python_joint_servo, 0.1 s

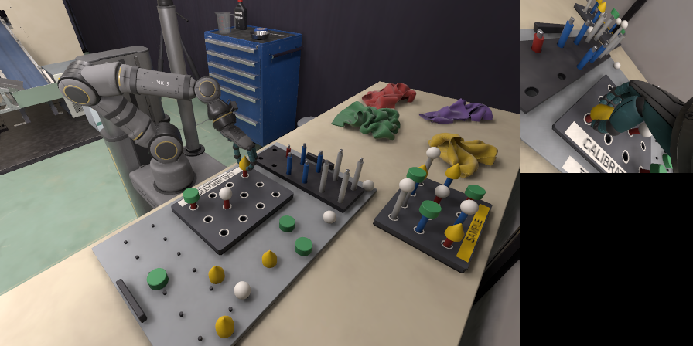R joints -65 -42 -27 140 -48 55 55, 329 100 74, 0 0 -100, 100 9 0, 26, tips 14 19 104, 20 58 106, 5 58 105. Torso joints 431. Base. Camera 799 -297 514, -57 55 -61, 70 71 -1
arm.servo_j([-1.132, -0.741, -0.467, 2.446, -0.839, 0.958, 0.961])
arm.gripper.move(0.026)
arm.move_thumb(0.014, 0.019, 0.104)
arm.move_index(0.020, 0.058, 0.106)
arm.move_middle(0.005, 0.058, 0.105)
torso.move(0.431)
base.move(0.000, 0.000, 0.000)

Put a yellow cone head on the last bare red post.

arm.servo_j([-1.133, -0.740, -0.467, 2.448, -0.839, 0.957, 0.962])
arm.gripper.move(0.028)
arm.move_thumb(0.014, 0.018, 0.104)
arm.move_index(0.020, 0.059, 0.106)
arm.move_middle(0.005, 0.059, 0.105)
